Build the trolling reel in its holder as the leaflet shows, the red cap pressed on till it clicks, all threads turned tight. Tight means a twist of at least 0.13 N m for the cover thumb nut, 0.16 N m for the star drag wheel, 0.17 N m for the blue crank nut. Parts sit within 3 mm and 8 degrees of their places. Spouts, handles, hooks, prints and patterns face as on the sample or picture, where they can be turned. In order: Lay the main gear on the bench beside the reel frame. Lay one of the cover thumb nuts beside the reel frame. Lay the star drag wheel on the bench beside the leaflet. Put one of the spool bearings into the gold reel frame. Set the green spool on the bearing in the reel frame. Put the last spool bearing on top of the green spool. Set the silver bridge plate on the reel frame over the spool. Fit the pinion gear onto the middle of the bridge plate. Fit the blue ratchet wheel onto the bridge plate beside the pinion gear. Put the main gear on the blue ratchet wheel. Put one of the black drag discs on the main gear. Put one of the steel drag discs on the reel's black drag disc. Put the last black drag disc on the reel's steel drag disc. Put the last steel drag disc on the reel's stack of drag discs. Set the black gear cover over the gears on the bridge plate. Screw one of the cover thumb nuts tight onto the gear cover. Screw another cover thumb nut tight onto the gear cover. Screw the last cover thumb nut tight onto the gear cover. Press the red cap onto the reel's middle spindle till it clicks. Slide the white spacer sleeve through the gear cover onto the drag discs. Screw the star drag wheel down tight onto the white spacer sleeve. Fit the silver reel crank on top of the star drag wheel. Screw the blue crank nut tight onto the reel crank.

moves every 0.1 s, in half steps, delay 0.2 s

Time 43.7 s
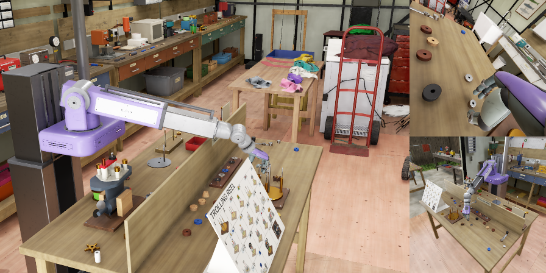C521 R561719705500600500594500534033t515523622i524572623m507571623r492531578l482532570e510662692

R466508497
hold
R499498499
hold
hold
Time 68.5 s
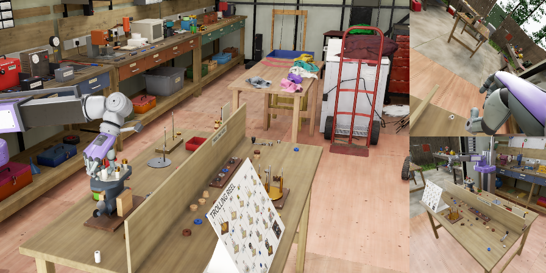C521 R424652553500600500449500414018t517522605i517574605m506536587r491531578l482532570e411606584

B500488517
B501482524
B501477532
B501471538
B501466546
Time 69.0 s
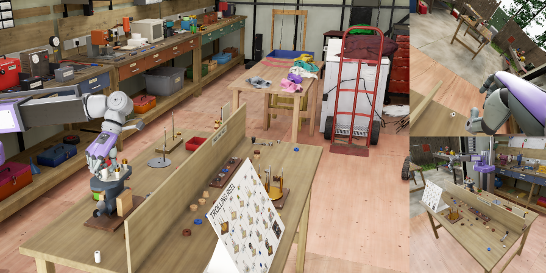C521 R425652557500600500454500411018t517522605i517574605m506536587r491531578l482532570e410606586

B501463551
B502458557
B503454562
B503450568
B504448572
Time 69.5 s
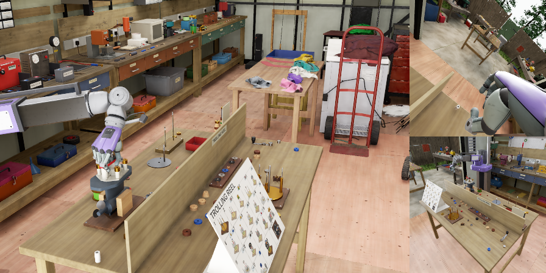C521 R428652570500600500470500404018t517522605i517574605m506536587r491531578l482532570e408606595

B504444577
B504441581
B504438584
B505437585
B506435588
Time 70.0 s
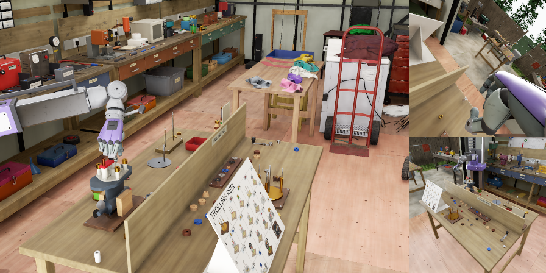C521 R428652589500600500497500400018t517522605i517574605m506536587r491531578l482532570e403606608

B505436588
B505435590
B505435589
B506435589
B505436586
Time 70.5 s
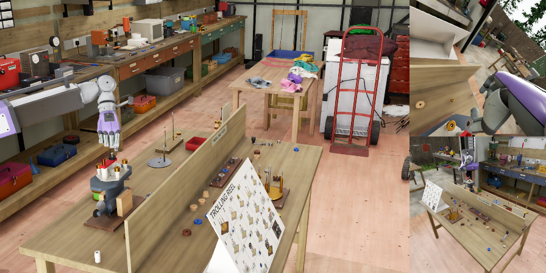C521 R421652611500600500528500404018t517522605i517574605m506536587r491531578l482532570e392606621

B505438585
B504440582
B504442580
B504444577
B504447573
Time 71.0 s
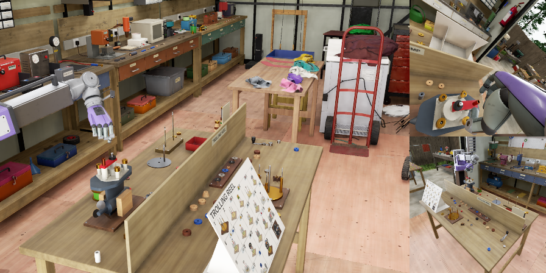C521 R409652629500600500556500417018t517522605i517574605m506536587r491531578l482532570e378606630

B503450567
B502454562
B502459556
B502463551
B502468544
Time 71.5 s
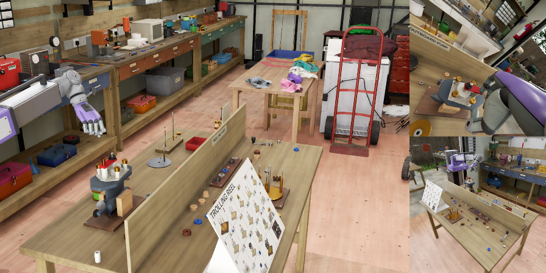C521 R396652641500600500575500433018t517522605i517574605m506536587r491531578l482532570e365606633

B501472538
B501478531
B500483523
B500488516
B500494508
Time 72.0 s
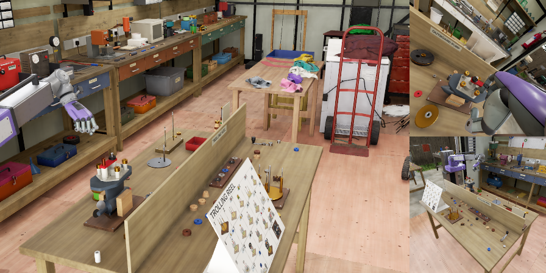C521 R388653645500600500583500444018t517522605i517574605m506536587r491531578l482532570e356606634

B500497503
B500495500
B500489500
B500482500
B500475500
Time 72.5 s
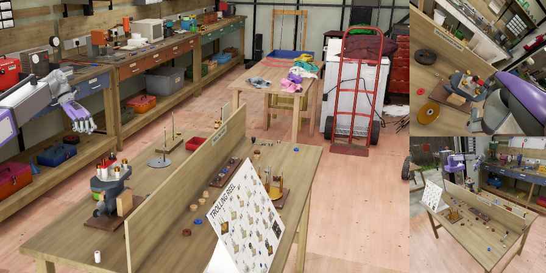C521 R386653646500600500584500446018t517522605i517574605m506536587r491531578l482532570e355606634

B500469500
B500464500
B500459500
B500453500
B500448500
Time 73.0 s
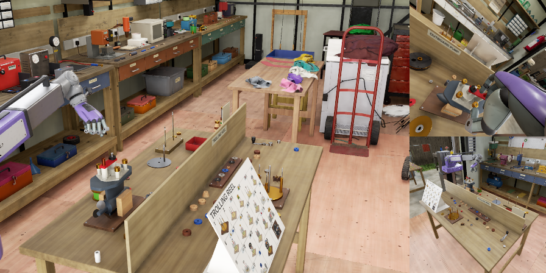C521 R400653640500600500584500446018t517522605i517574605m506536587r491531578l482532570e368606629

B500444500
B500440500
B500435500
B500432500
B500429500
